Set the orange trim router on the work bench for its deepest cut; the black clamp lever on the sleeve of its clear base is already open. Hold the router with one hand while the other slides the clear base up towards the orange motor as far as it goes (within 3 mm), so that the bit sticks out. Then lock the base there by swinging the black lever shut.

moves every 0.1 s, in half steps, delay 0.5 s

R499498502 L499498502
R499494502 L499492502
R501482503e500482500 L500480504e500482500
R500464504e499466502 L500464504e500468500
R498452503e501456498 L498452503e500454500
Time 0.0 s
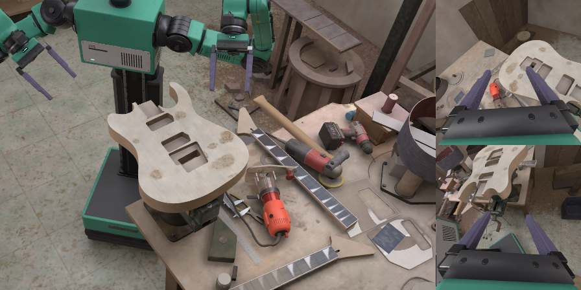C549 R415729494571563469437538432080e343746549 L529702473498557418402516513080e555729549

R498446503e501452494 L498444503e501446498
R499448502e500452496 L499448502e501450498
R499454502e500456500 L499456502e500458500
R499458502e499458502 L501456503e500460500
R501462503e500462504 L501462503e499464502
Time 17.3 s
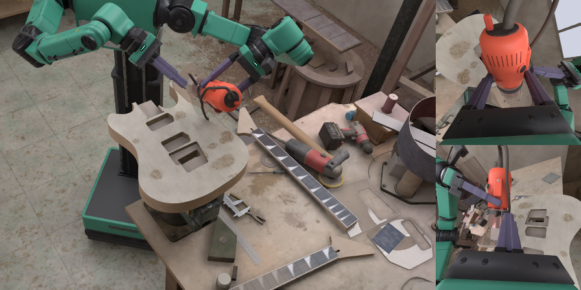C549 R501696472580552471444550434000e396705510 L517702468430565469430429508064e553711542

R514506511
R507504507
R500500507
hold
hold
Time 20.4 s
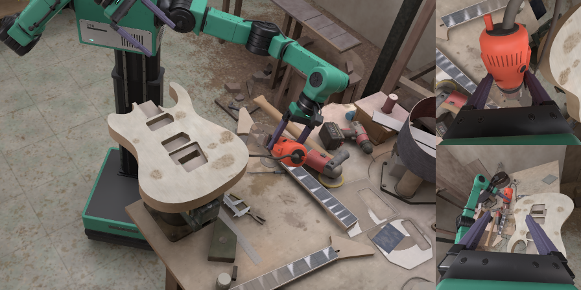C549 R485676486580552471444550434080e386697510 L572749464472593475405469491064e554706542

L493590481505496477500
L493590484503496483500
L497582498503498488500
L495566504
L496550510
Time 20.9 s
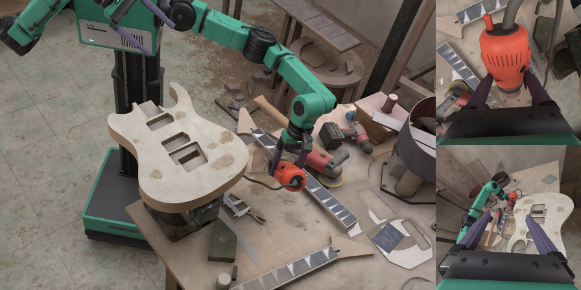C549 R484676486580552470444550434080e386697510 L577772457497598481402493484064e551712536

L495544511
L496538507
L497532505
L498524503
L499516506498500496500
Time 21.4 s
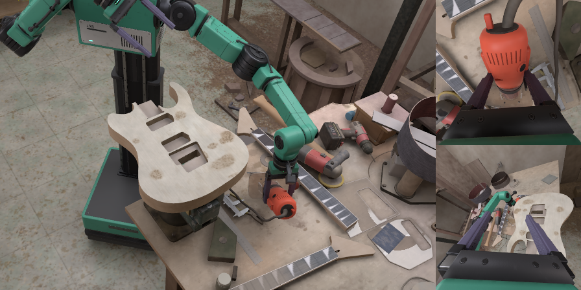C549 R484676486580552471444550434080e386697510 L577796454504599484402501482064e546722530

L497506508
L497500508
hold
L497490505
hold
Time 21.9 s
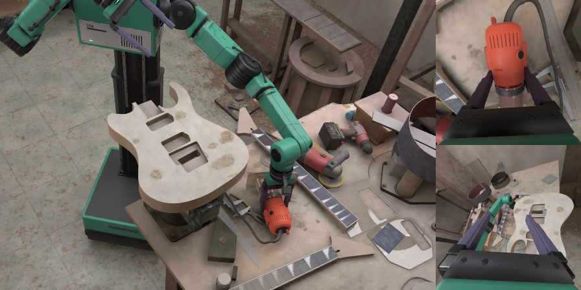C549 R484676486580552471444550434080e386697510 L577807454505599484402502482064e542726527

hold
hold
hold
hold
R492496509
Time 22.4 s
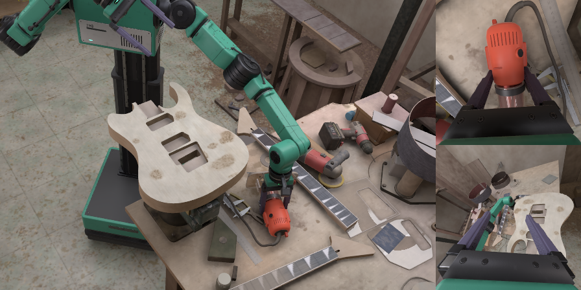C549 R484676486580552471444550434080e386697510 L577808455505599484402502482064e541726526

R491494511
hold
hold
hold
L496488507499500502500
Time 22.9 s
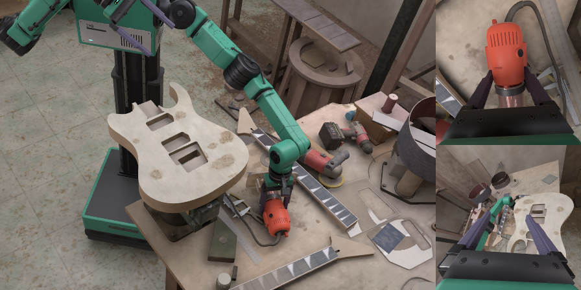C549 R484676486580552471444550434080e386697510 L577808455505599484402502482064e541727526

hold
hold
hold
L494486506499500502500
hold
L496486507
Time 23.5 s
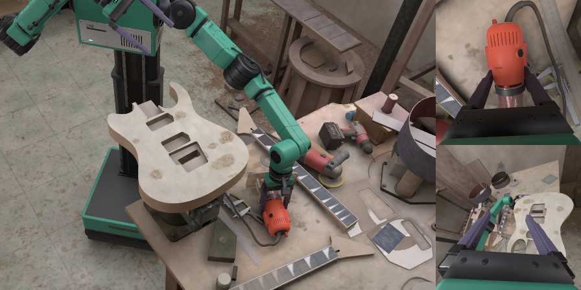C549 R484676487580552471444550434080e386697510 L577808455504599483402501482064e541727526

hold
L496494507499500497516
hold
hold
hold
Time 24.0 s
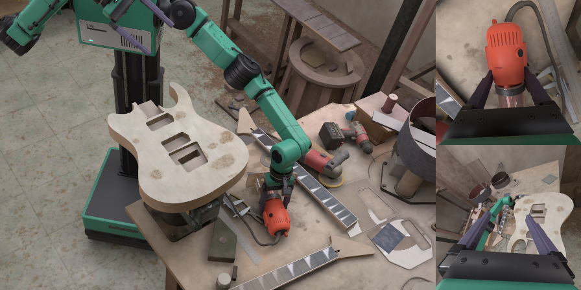C549 R484676487580552471444550434080e386697510 L576808455503599483402500482064e541727526

L498498503501500498500
L501484503501500494500
L499464506
L494440513
L494422517
L492416521
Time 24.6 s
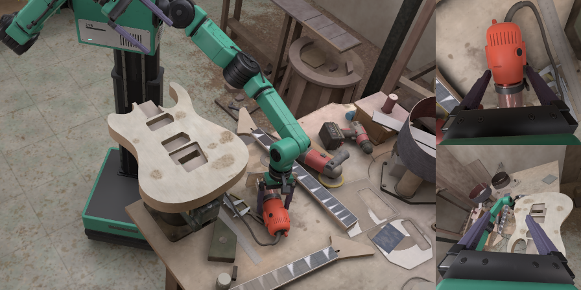C549 R483676487581551470444550434080e386697510 L576807455504598483402501482080e541727527

L493420519
L493432515
L493448512
L495470508
hold
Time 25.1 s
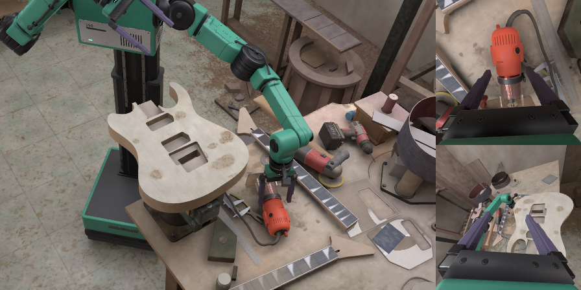C549 R483676487581551471444550434080e386697510 L576794457507598483402504482080e549719535

R497498505
hold
hold
hold
hold
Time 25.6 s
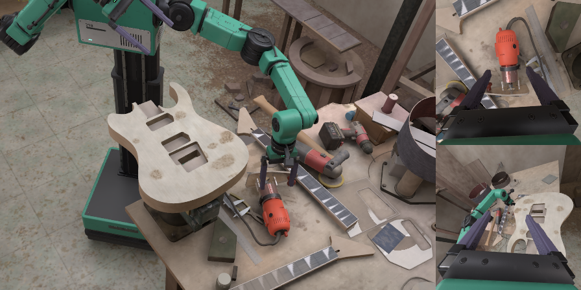C549 R483676487581551471444550434080e386697510 L575781459507598483402504482080e552712539

L499496506
hold
hold
hold
hold
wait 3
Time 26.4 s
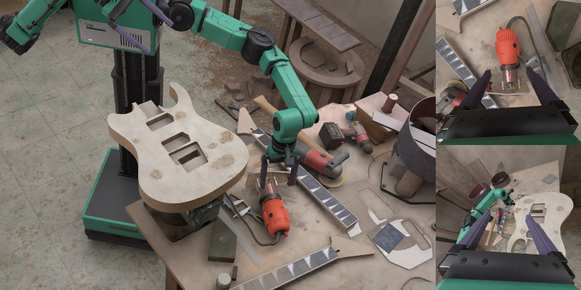C549 R483676487580552471444550434080e386697510 L575781459506598483402503482080e552712539

hold
hold
hold
hold
hold
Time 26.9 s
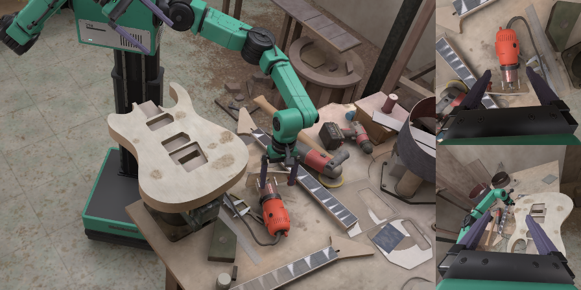C549 R483676487580552471444550434080e386697510 L575781459506598483402503482080e552712539

hold
hold
hold
hold
hold
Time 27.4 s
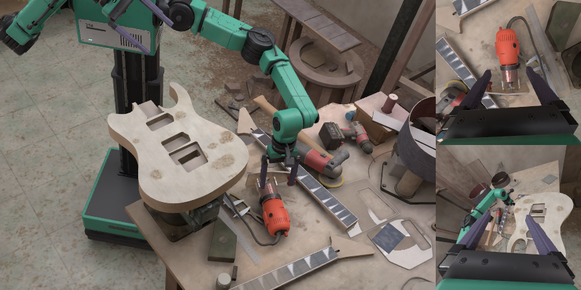C549 R483676487580552471444550434080e386697510 L575781459506598483402503482080e552712539

done
